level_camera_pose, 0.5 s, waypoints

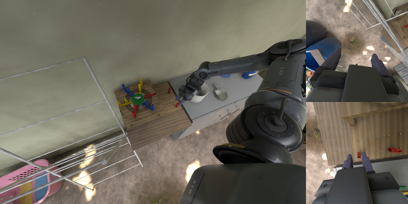R 183 736 401, -32 94 -14, -40 0 92, 30. L -275 281 -176, 0 100 0, 58 0 82, 94. Base. Head -55 62. Camera 836, 0 88 47, 100 0 0
R546684350468594486460500592030 L431570206500600500558500582094 B500500500 E500500

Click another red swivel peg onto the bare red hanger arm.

R546686352468594486460500592030
